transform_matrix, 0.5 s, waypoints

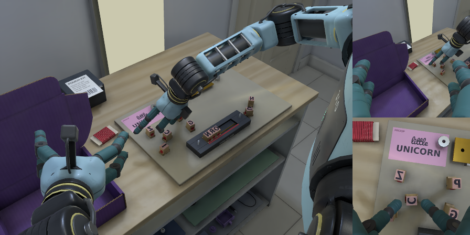R 503 -171 77, 40 -11 -91, -25 -97 0, 112, tips 19 -89 118, 19 89 118, -19 22 131, -19 -23 131. L 466 165 319, 54 -77 -34, -83 -54 -12, 112, tips 19 66 131, 19 -66 131, -19 -66 131, -19 66 131. Base. Camera 172 415 720, 32 -65 -68, -89 -45 1
right matrix: 0.884 -0.250 0.395 0.503 -0.227 -0.968 -0.106 -0.171 0.409 0.004 -0.913 0.077; gripper: 0.112; thumb: 0.019 -0.089 0.118; index: 0.019 0.089 0.118; middle: -0.019 0.022 0.131; ring: -0.019 -0.023 0.131
left matrix: 0.089 -0.834 0.544 0.466 -0.350 -0.537 -0.767 0.165 0.932 -0.122 -0.340 0.319; gripper: 0.112; thumb: 0.019 0.066 0.131; index: 0.019 -0.066 0.131; middle: -0.019 -0.066 0.131; ring: -0.019 0.066 0.131
base: 0.000 0.000 0.000

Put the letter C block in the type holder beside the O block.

right matrix: 0.884 -0.246 0.398 0.503 -0.225 -0.969 -0.099 -0.171 0.411 -0.002 -0.912 0.063; thumb: 0.019 -0.088 0.118; index: 0.019 0.089 0.117; middle: -0.019 0.023 0.131
left matrix: 0.088 -0.834 0.544 0.466 -0.351 -0.537 -0.767 0.165 0.932 -0.123 -0.340 0.319
